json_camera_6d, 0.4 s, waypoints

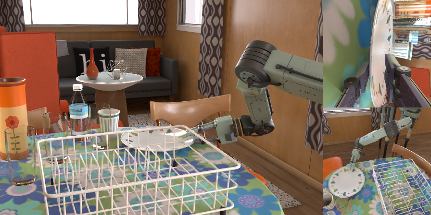R 106 104 1272, -97 22 13, -25 -94 -23, 24. Camera 1200, 1 -97 -26
{"arm": {"position": [0.106, 0.104, 1.272], "rotation": [-0.071, 0.254, -0.965, -0.246, -0.942, -0.230], "gripper": 0.024}}

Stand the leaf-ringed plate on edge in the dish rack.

{"arm": {"position": [0.105, 0.105, 1.272], "rotation": [-0.072, 0.254, -0.964, -0.246, -0.942, -0.230], "gripper": 0.000}}
